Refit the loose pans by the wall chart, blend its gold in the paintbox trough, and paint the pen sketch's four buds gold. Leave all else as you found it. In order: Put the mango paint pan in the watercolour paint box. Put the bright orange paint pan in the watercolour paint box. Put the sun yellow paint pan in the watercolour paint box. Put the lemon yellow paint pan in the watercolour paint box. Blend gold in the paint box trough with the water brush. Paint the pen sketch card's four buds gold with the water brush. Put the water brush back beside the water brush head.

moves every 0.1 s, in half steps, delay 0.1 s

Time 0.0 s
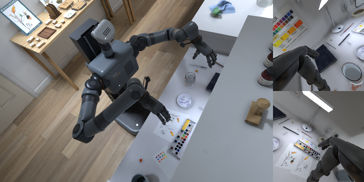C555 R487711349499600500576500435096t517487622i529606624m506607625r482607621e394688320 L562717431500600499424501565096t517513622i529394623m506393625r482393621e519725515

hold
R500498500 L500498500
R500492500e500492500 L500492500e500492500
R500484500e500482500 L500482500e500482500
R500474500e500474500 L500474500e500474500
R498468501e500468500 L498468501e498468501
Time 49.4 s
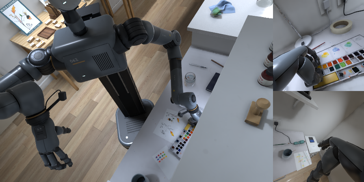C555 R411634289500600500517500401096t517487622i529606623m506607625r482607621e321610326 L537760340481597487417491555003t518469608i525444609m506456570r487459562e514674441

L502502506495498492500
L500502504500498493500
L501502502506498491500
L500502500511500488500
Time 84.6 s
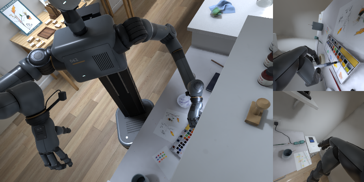C555 R411634289500600500517500401096t517487622i529606623m506607625r482607621e321610326 L540740333539571442572516568001t517467608i525443609m506456569r487459562e512671448

L496504464493534493500
L498508471493530493500
L499516479495520496500
L499522487499510498500
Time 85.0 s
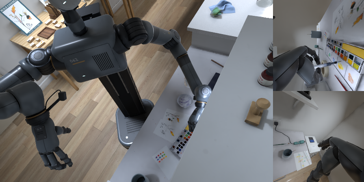C555 R411634289500600500517500401096t517487622i529606623m506607625r482607621e321610326 L539741325528566430587514548001t517467608i525443609m506456569r487459562e516674439

L498516494
L499506498
hold
hold
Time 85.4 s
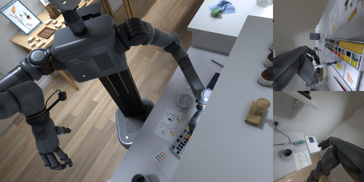C555 R411634289500600500517500401096t517487622i529606623m506607625r482607621e321610326 L539744324526566429588514545001t517467608i525443609m506456569r487459562e516675437

L496506505e491508501
L493512507
L494514506
L498512501
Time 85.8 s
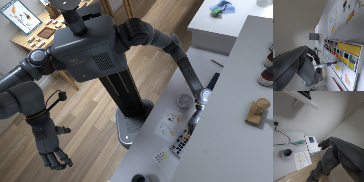C555 R411634289500600500517500401096t517487622i529606623m506607625r482607621e321610326 L538746325526566429588514546001t517467608i525443609m506456569r487459562e514676437

L501510497
L504510495
L505506497
L507502500
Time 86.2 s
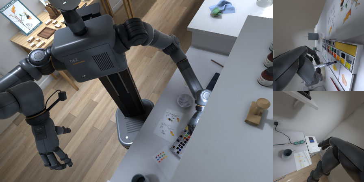C555 R411634289500600500517500401096t517487622i529606623m506607625r482607621e321610326 L538748324526566429588514545001t517467608i525443609m506456569r487459562e514678436

L506500506
L503498508
L496498505
L493500500
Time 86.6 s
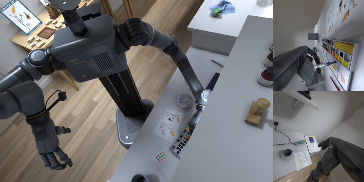C555 R411634289500600500517500401096t517487622i529606623m506607625r482607621e321610326 L539748326526566429588514546001t517467608i525443609m506456569r487459562e514677436

L494500494
L497500492
L504500495
L507500500
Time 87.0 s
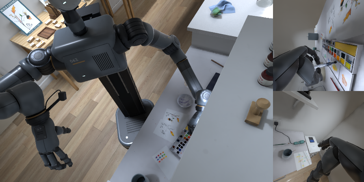C555 R411634289500600500517500401096t517487622i529606623m506607625r482607621e321610326 L538748324526566429588514546001t517467608i525443609m506456569r487459562e514677436

L506500506
L503500508
L496500505
L491498501
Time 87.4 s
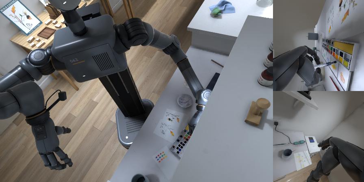C555 R411634289500600500517500401096t517487622i529606623m506607625r482607621e321610326 L539748326526566429588514546001t517467608i525443609m506456569r487459562e514677436

L492500495
L497498492
L492490491
L479482492
